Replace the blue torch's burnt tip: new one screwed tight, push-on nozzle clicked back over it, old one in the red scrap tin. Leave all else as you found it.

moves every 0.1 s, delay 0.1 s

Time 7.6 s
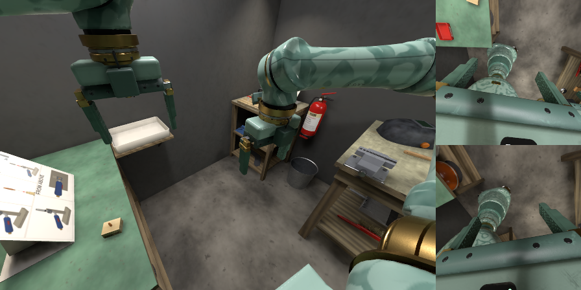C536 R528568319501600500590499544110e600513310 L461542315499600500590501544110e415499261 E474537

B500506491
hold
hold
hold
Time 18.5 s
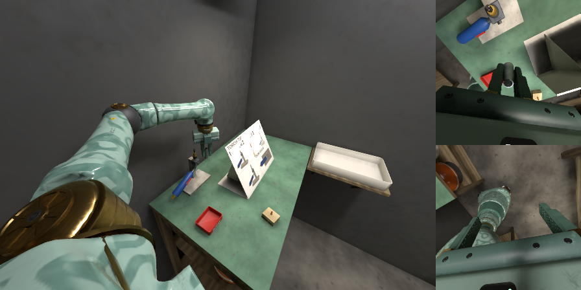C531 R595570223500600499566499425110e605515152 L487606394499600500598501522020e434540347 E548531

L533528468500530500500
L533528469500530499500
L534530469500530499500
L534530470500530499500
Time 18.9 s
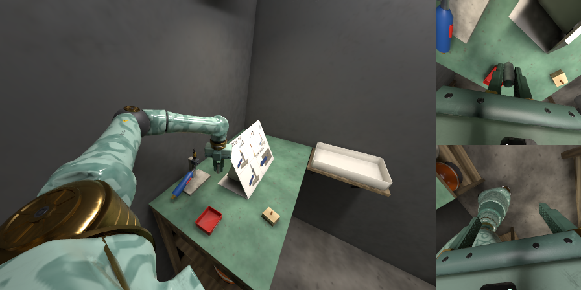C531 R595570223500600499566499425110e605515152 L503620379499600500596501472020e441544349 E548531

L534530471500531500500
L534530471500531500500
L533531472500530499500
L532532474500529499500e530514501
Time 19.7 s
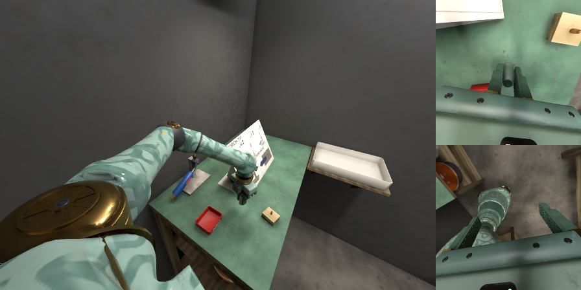C531 R595570223500600499566499425110e605515152 L526646360499600500554500416020e462554350 E548531

L499510500
L499503500
hold
hold
L500508500
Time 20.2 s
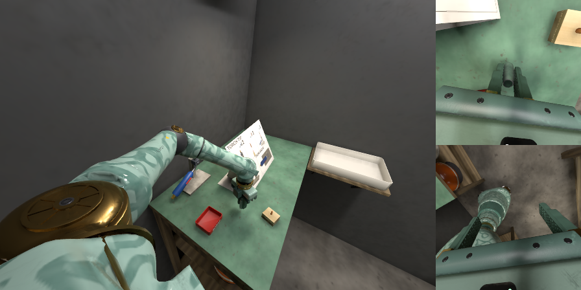C531 R595570223500600499566499425110e605515152 L526650360500600500554500416020e464558350 E548531

L499516501
L499517501
L499513500
L500509500
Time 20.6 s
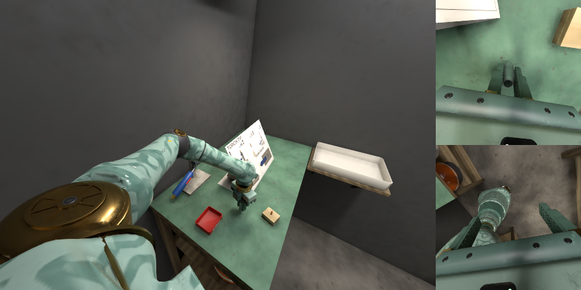C531 R595570223500600499566499425110e605515151 L526655360500600500554500416020e466561349 E548531

L500506500
L500505500
L500505500
hold
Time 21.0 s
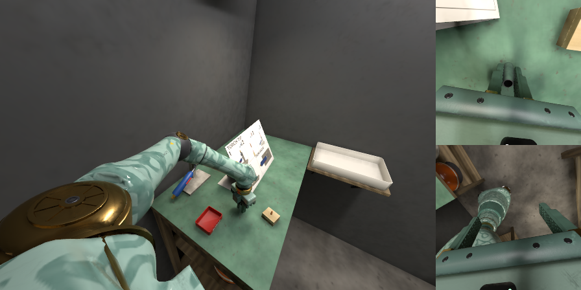C531 R595570223500600499566499425110e605515152 L526659361500600500554500416020e467563349 E548531

hold
hold
L500501500
L500500500500500500522
hold
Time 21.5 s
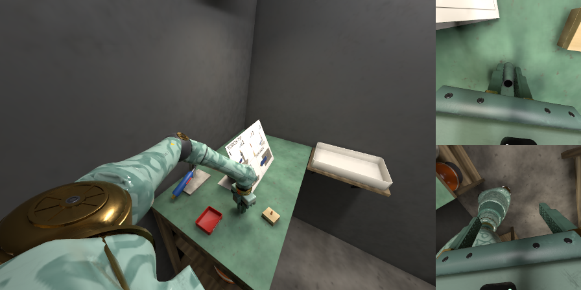C531 R595570223500600499566499425110e605515152 L526659361500600500554500416020e467563349 E548531

hold
hold
L499498499
L499490499
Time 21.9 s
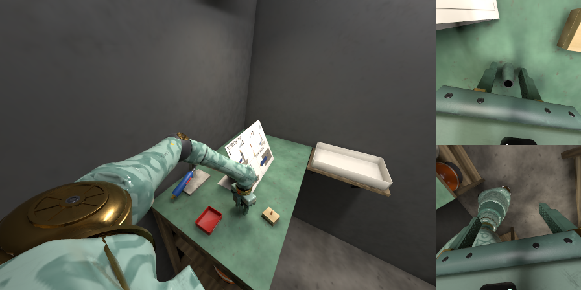C531 R595570223500600499566499425110e605515152 L526659361500600500554500416042e467563348 E548531

L499481500
L500472500
L498466500
L492461506e482477503
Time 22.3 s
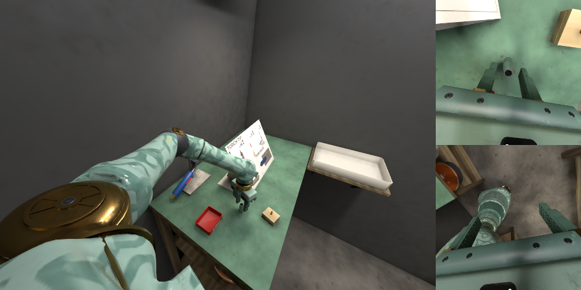C531 R595570223500600499566499425110e605515151 L526650360500600500554500416042e464559349 E548531

L483459512500500500496e477476503
L474462519
L467466524499500500496
L464468527
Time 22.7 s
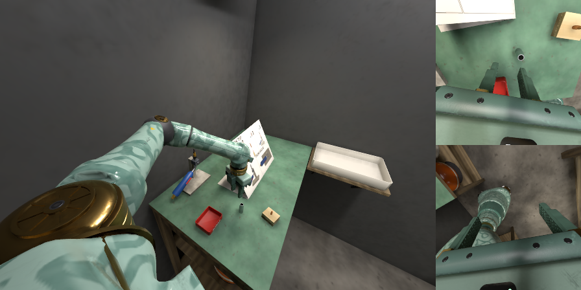C531 R595570223500600499566499425110e605515152 L518634367500600501554500416034e455550351 E548531

L462469527500501501495
L463470527
L465470528500501500497
L466470530500502500500
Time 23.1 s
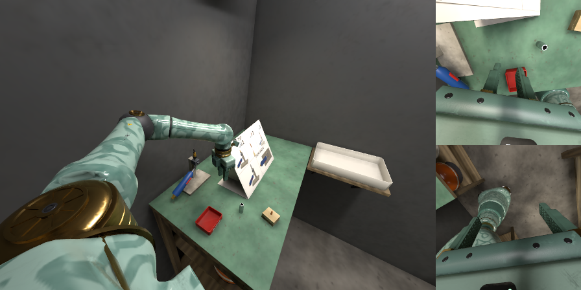C531 R595570223500600499566499425110e605515152 L501619380501600500553500415026e438545348 E548531

L465470531500504500500
L467470532500505501500
L468471533500505501500
L468472533501505501500
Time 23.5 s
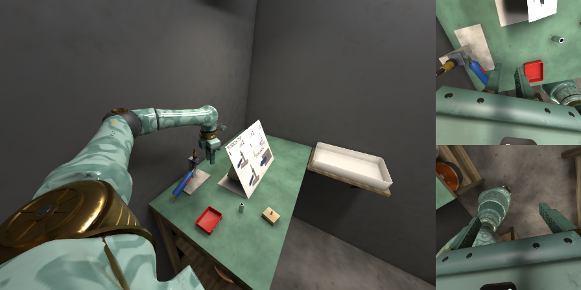C531 R595570223500600499566499425110e605515152 L487606393500600500547500412026e432543346 E548531

L468472533501504500500
L467474533501503500500e503491502
L468479532
L474492526501501501500
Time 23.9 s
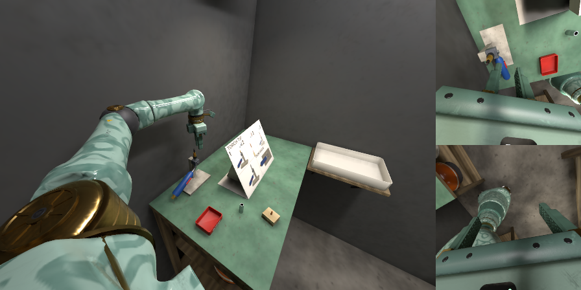C531 R595570223500600499566499425110e605515152 L474596407501600500543499410026e433541346 E548531

L481505519
L491514510
L497516504
L499511501
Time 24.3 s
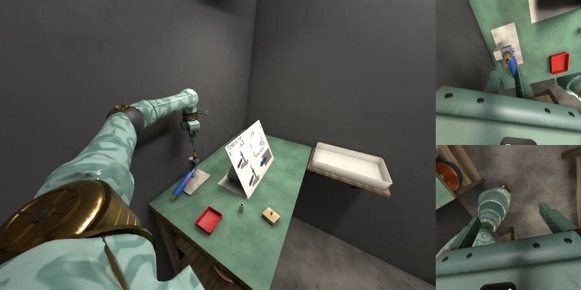C531 R595570223500600499566499425110e605515151 L468600412500600500543500410026e435541347 E548531

hold
hold
hold
L500506500
L500513500499499501497
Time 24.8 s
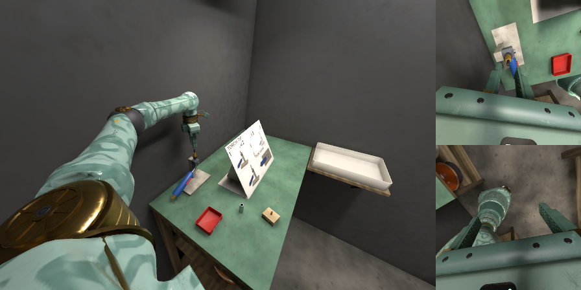C531 R595570223500600499566499425110e605515152 L468602412500600500543500410026e436543347 E548531

L500516500499499502500
L501515500500500501497
L500515499
L499512499
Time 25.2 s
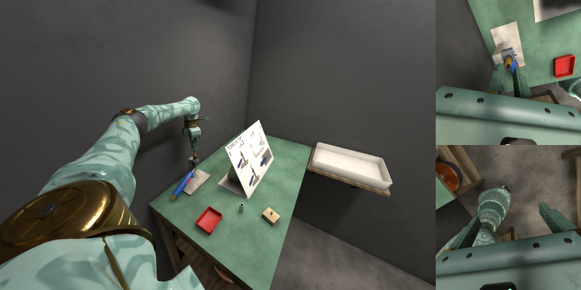C531 R595570223500600499566499425110e605515151 L468608412498600499543500410020e437544348 E548531

L499507500
hold
hold
L500500499500499500480
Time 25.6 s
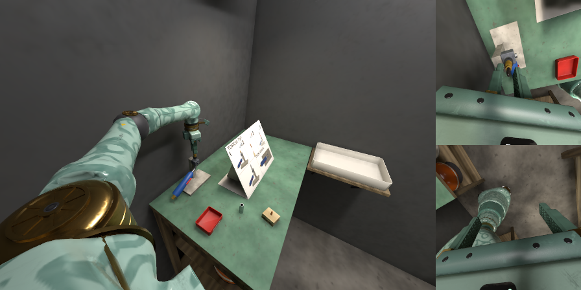C531 R595570223500600499566499425110e605515152 L468611412498600500543500410020e438546348 E548531

hold
L499499500500500500500
hold
hold
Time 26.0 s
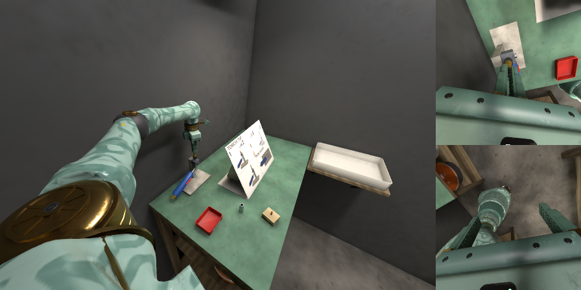C531 R595570223500600499566499425110e605515152 L468611412498600500544500410006e438546348 E548531

hold
L500499500500479500500
L500499500500458500500
L500499500500448500500
L500499500500448500500e501496501
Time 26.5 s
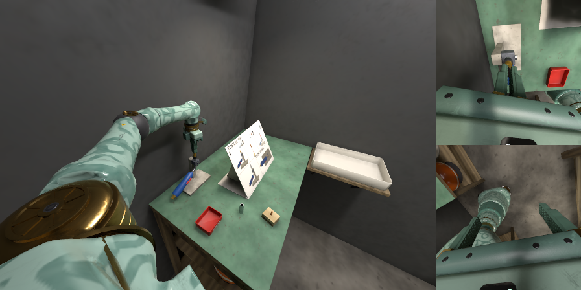C531 R595570223500600499566499425110e605515152 L468611412498600500568501426006e438546348 E548531

L500500499500448500500
L500500499500448500500
L500500499500449500500
L500500499500448500500e502494501
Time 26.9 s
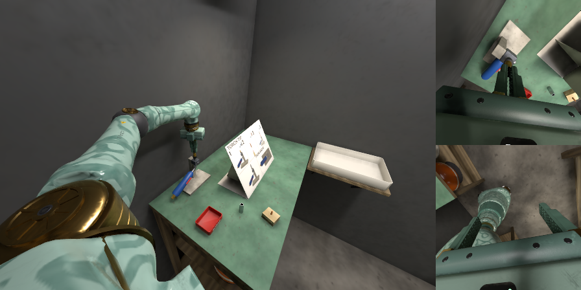C531 R595570223500600499566499425110e605515151 L468611412498600500600502503006e438544348 E548531

L500500499500449500500
L500500499499448500500
L501500499499447500500
L501500499500448500500
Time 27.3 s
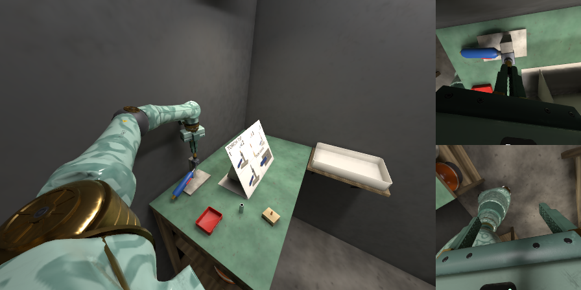C531 R595570223500600499566499425110e605515152 L468611412498600500577502563006e439543348 E548531

L501500499500449500500
L501500499500450500500
L501500500500458500500
L501500500500468499500e501496501
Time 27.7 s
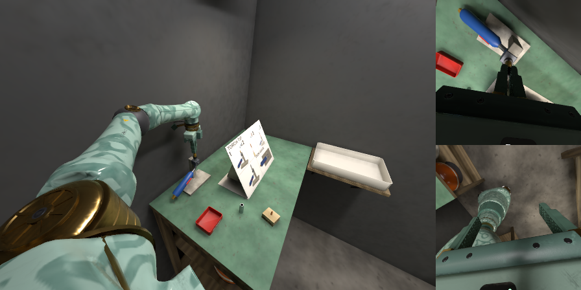C531 R595570223500600499566499425110e605515152 L468611412497600500505501600006e439542348 E548531

L501500500500483499500
L501500500500494500500
hold
hold
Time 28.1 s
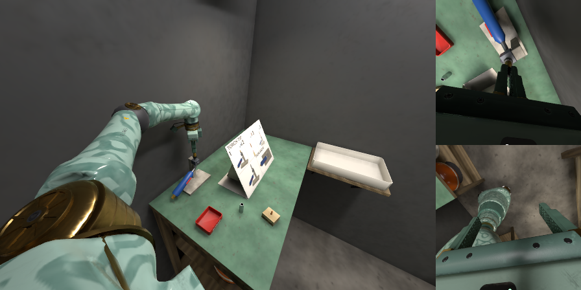C531 R595570223500600499566499425110e605515152 L468610412498600499483500599006e439540348 E548531

L501500500500500499511
hold
L501500500500501500500
hold
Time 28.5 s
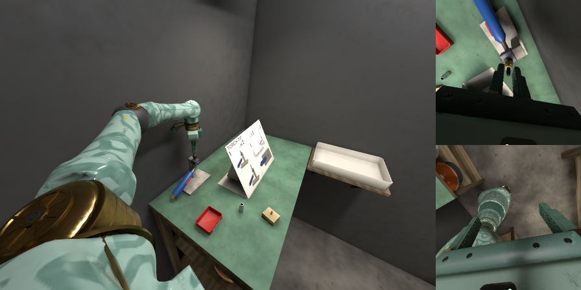C531 R595570223500600499566499425110e605515151 L468611412498600499483500598017e439540348 E548531

L499500500500504500500
L499500500500520500500
L500499500500539500500
L500499499500548500500
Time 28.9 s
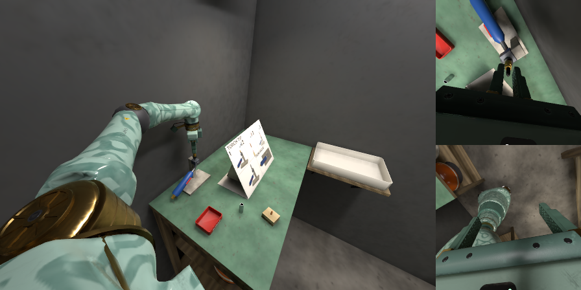C531 R595570223500600499566499425110e605515151 L468611412498600499502501600017e439541348 E548531

L500499499500550500500
L499500500500551500500
L500500500500551499500e499499499
L499500500500550500500
